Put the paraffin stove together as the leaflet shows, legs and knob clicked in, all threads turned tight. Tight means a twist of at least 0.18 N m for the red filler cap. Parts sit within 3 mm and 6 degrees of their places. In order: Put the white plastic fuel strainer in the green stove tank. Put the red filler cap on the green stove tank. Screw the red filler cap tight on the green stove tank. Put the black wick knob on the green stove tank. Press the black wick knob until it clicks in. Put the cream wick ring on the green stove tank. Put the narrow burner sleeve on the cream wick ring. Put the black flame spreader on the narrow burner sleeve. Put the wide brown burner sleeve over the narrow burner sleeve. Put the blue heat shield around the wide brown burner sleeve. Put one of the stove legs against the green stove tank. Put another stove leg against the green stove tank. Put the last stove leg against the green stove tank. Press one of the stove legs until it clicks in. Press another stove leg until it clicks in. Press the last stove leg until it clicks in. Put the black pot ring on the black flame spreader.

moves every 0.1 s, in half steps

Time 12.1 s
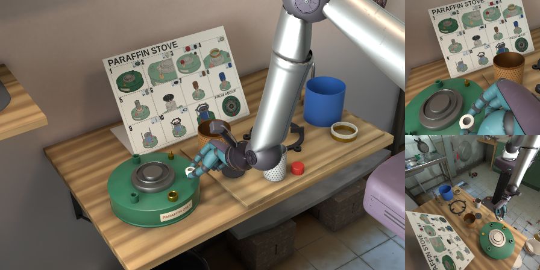C534 R483687487427569501501501600010t515528624i515561625m507545563r489543556l478542551e542568452

R421520457500474500500
R449526470500482500500
R472530482
R489522490499494502500
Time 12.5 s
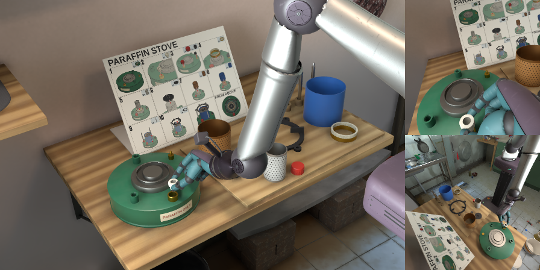C534 R474691482428569494492500600010t515528624i515561625m507545563r489543556l478542551e539573451

hold
hold
R502500501
hold
hold
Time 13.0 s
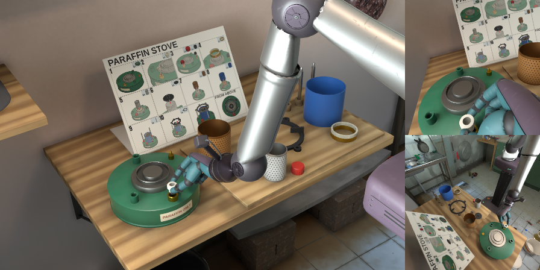C534 R474692481427568493491501600010t515528624i515561625m507545563r489543556l478542551e538574452

hold
hold
hold
R504498501
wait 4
R503500499502500501500
R503504499506500502500
R501508498508500501500
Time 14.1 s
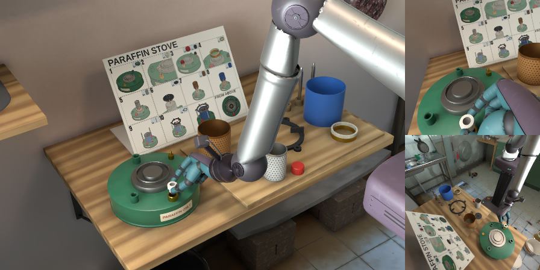C534 R474693482427568493491500600010t515528624i515561625m507545563r489543556l478542551e538575452

R501512498
R500512500
R502512501
R503512499
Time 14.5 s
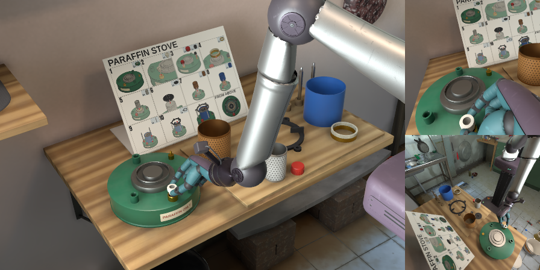C534 R474695482427568495491497600010t515528624i515561625m507545563r489543556l478542551e536577451

R504512499
R503512499
R503512499
R503514499
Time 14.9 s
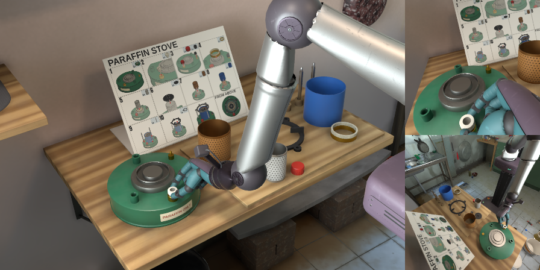C534 R474697482427568495491497600010t515528624i515561625m507545563r489543556l478542551e535579452

R503514499
R503510499
R503498499
hold
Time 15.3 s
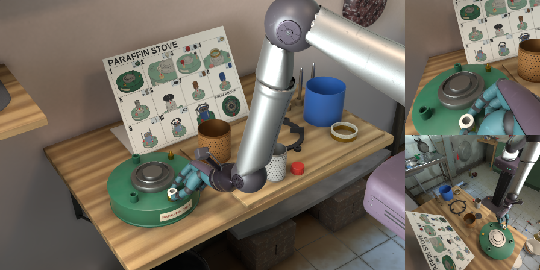C534 R474698482427568496491497600010t516529624i516561625m507545563r489543556l478542551e535581452

hold
hold
hold
hold
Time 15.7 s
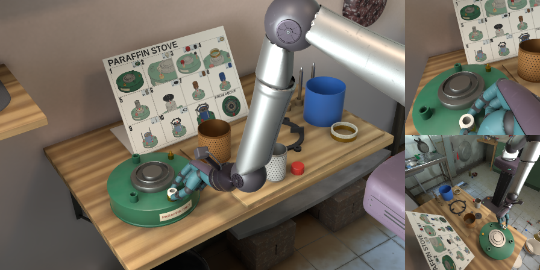C534 R474698482427568495491497600010t516529624i515561625m507545563r489543556l478542551e535580452

Rt500509498i501491498
R503496499t500503499i500497499
Rt500499500i500501500
Rt500497500i500502500
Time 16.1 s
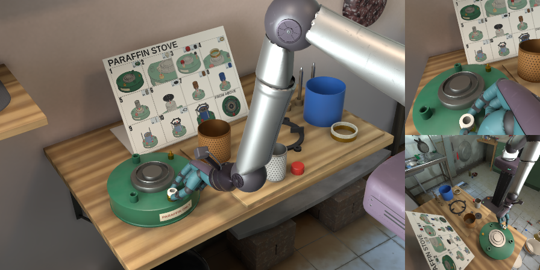C534 R474698482427568495491497600011t516528624i515563626m507545563r489543556l478542551e535580452

Rt500495500i500504500
Rt500490500i500512499m500499504r500498503l500499501
Rt500493500i500510500r500498506l501498505
Rt499497500m500500506r500499505l500498504
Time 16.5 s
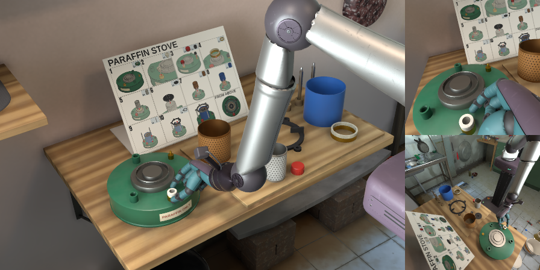C534 R474698482427568495491497600024t516520624i515573625m507544566r490541559l478541552e535580452

Rm499500506l500500504
Rm499500506r500500502l501499504
R506496500t500494500i500505500l501499504
R516484501t500492500i500508500m500500502r500500502
